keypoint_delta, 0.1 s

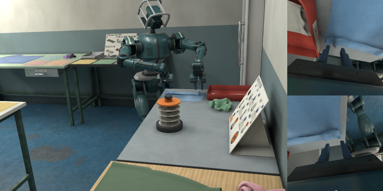R 135 644 2167, 16 79 59, -97 0 26, 34. L 357 652 2103, 13 88 46, -96 0 28, 34. Base. Camera 712, -2 31 95, 100 6 0

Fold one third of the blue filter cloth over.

R499487504493519472493519472 L503487505491514471491514472 B500500500
